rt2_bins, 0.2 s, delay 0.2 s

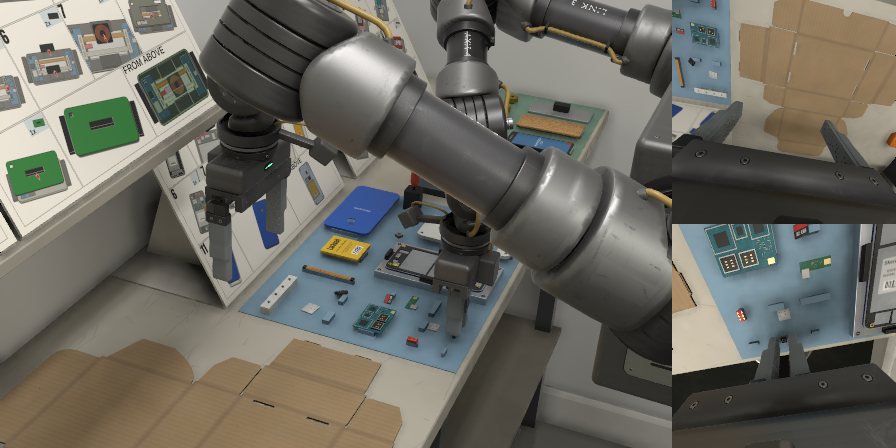R 355 -92 25, 0 0 -100, 5 -100 0, 14. L 537 147 215, 0 0 -100, 0 100 0, 110. Base. Camera 17 1048 823, 36 -79 -49, -90 -43 4

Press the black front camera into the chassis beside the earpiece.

0 128 128 127 128 128 128 223 128 128 128 128 128 128 0 128 128 128
